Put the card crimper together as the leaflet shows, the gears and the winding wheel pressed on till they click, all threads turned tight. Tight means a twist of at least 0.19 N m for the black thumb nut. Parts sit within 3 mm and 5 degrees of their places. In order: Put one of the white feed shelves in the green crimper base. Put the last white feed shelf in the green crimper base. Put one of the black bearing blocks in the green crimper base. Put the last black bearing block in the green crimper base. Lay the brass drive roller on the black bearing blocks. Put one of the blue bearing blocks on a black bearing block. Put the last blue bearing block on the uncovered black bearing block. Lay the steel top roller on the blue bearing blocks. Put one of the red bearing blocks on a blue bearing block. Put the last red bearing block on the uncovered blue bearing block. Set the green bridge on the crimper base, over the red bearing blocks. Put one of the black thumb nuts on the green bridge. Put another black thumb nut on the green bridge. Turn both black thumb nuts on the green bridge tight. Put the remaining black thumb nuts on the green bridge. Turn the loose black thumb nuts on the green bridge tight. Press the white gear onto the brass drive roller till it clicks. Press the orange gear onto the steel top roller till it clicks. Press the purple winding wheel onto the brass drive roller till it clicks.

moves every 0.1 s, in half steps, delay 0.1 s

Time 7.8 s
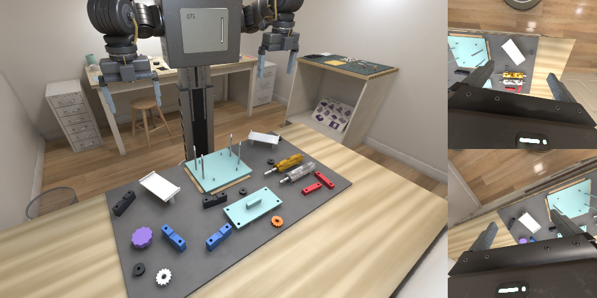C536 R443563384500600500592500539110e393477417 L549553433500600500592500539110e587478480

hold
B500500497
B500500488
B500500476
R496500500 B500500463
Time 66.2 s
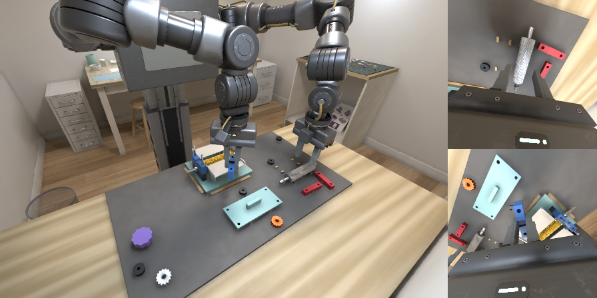C536 R511591364500600499400500502015e456500352 L570605379500600500554500416045e584505431

R524468616502440501500e546462555
R524478617502440501500
R522484612500442500500
R517492590500454500500
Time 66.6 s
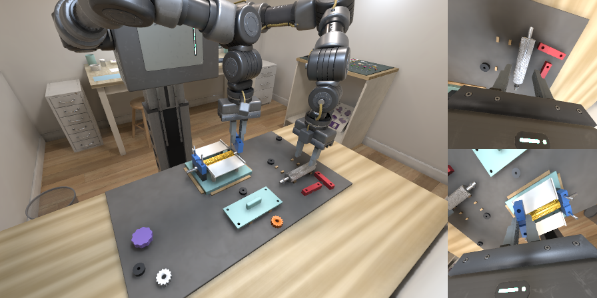C536 R515586382499600499405499468015e463495360 L570605379500600500554500416045e584505431

R512496560500468500500
R507498530502484501500
hold
hold
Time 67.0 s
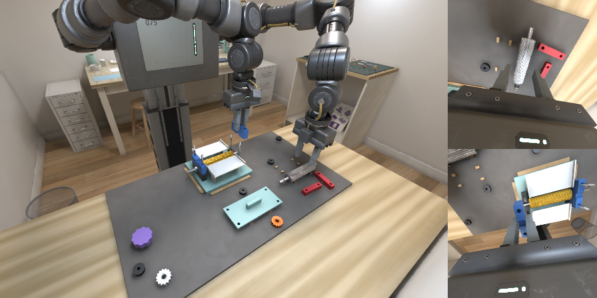C536 R517585396499600499415499447015e469493367 L570605379500600500554500416045e584505431

hold
hold
R493502496
R487504491502500501500
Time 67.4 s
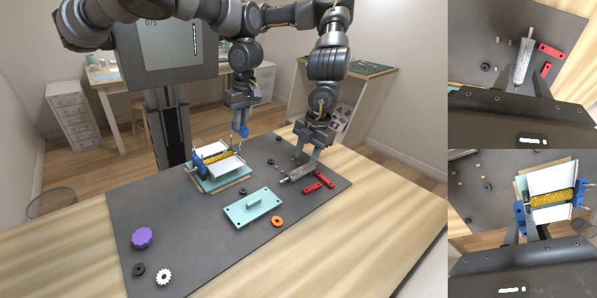C536 R518585396499600500416499446015e469493367 L570605379500600500554500416045e584505431

R484508487503500504500
R484510487
R490510493
R495510497
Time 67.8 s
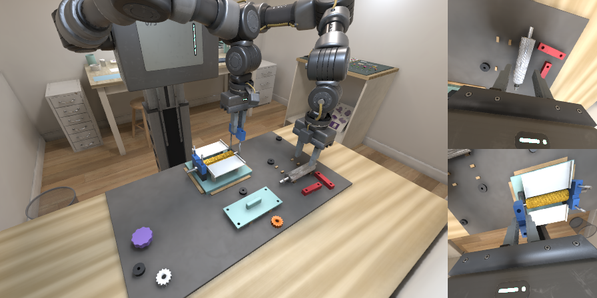C536 R515587394498600501416498446015e467494365 L570605379500600500554500416045e584505431

R499510502499500502500
R499514502
R500514500
R501516498
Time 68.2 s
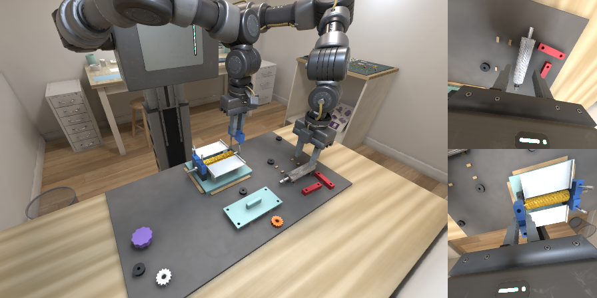C536 R515589394497600501416497446015e468496365 L570605379500600500554500416045e584505431

R501514498
R500514500
R500514500
R501514498
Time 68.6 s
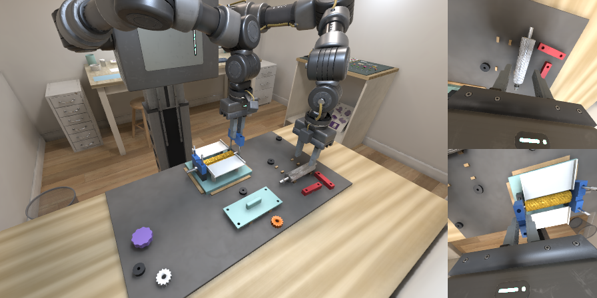C536 R515592394497600501416497446015e468498365 L570605379500600500554500416045e584505431

hold
R503504499
hold
hold
L501516498
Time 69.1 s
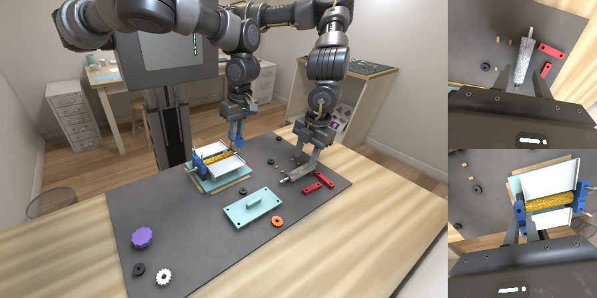C536 R515593394496600501416497446015e469499365 L570605379500600500554500416045e584505431

R501502498501500498500 L499534497
R500514500500500496500 L497554496500502500500
R500528500500500491500 L498560495
R500546500499500493500 L499552497
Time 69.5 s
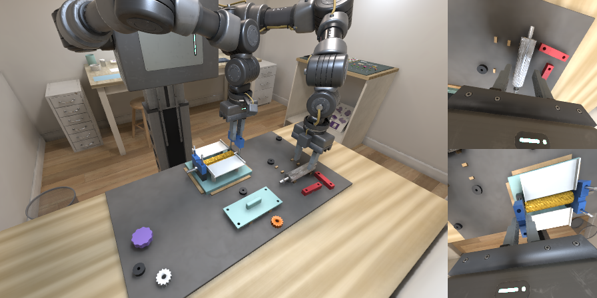C536 R515594394498600501416498446015e468500364 L570610379500600500554500416045e583509430

R500554500 L501538498
R500548500 L500522500
R500534500 L500512500
R500518500 L500504500
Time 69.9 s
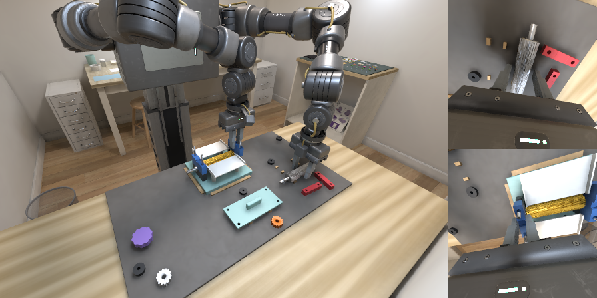C536 R514603394501600500416501446015e469506363 L570618378500600500553500415045e583514428

R500510500500500500511 L500502500498500499460
L500500500500500500460
L500500500500500500460
L501500498500500500469
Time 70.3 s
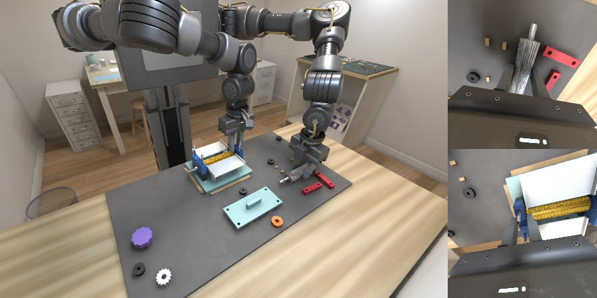C536 R514605394501600500416501446026e469508363 L570619379500600500553500415031e583515428

R500498500
R500484500
R498464499500502500500 L501496498
R493434487500508500500 L498482499
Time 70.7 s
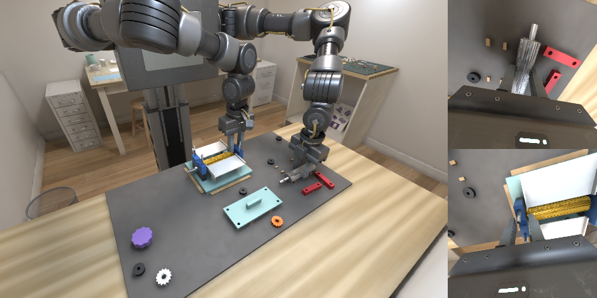C536 R515605394500600500416501446026e469508363 L570619379500600500553500415031e583515428

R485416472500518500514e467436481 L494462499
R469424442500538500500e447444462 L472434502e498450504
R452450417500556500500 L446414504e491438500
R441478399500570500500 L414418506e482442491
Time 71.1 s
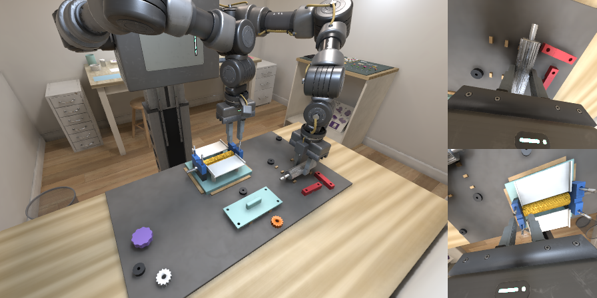C536 R511591387501600500408501461039e460497356 L567611379500600500553500415031e583508429

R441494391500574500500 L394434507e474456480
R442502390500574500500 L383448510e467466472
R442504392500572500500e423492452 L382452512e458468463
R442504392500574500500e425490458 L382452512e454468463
